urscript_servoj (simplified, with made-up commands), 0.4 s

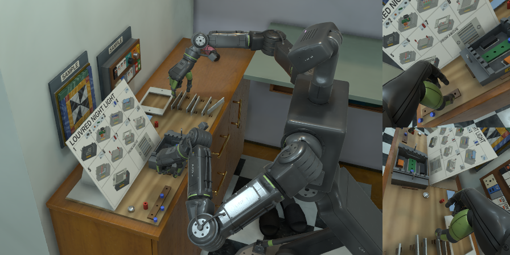R joints 89 59 -88 80 113 -62 -41, 548 -299 143, 0 1 -100, 55 83 0, 36, tips 15 11 124, 15 82 126, 6 43 74, -10 40 66, -22 39 59. L joints 49 35 -54 124 31 -96 60, 458 110 85, 2 -3 -100, -100 5 -2, 12, tips 15 -28 124, 15 -66 125, 6 -44 75, -9 -40 66, -21 -39 60. Torso joints 356. Base. Camera 60 1225 1181, 22 -76 -61, -96 -29 2
right: servoj([1.5590, 1.0296, -1.5337, 1.3963, 1.9734, -1.0819, -0.7169])
right: rq_move(158)
right: set_thumb([0.015, 0.011, 0.124])
right: set_index([0.015, 0.082, 0.126])
right: set_middle([0.006, 0.043, 0.074])
right: set_ring([-0.010, 0.040, 0.066])
right: set_little([-0.022, 0.039, 0.059])
left: servoj([0.8527, 0.6168, -0.9444, 2.1597, 0.5339, -1.6745, 1.0548])
left: rq_move(222)
left: set_thumb([0.015, -0.028, 0.124])
left: set_index([0.015, -0.066, 0.125])
left: set_middle([0.006, -0.044, 0.075])
left: set_ring([-0.009, -0.040, 0.066])
left: set_little([-0.021, -0.039, 0.060])
set_torso([0.356])
set_base([0.000, 0.000, 0.0000])

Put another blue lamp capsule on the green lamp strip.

right: servoj([1.5606, 1.0290, -1.5333, 1.3948, 1.9737, -1.0843, -0.7169])
right: set_thumb([0.015, 0.012, 0.124])
right: set_ring([-0.010, 0.040, 0.065])
right: set_little([-0.021, 0.039, 0.059])
left: servoj([0.8112, 0.7676, -0.9089, 2.1309, 0.6017, -1.5469, 0.9731])
left: set_index([0.015, -0.067, 0.125])
left: set_ring([-0.009, -0.039, 0.066])
left: set_little([-0.021, -0.039, 0.059])
set_torso([0.355])
set_base([0.000, 0.000, 0.0001])
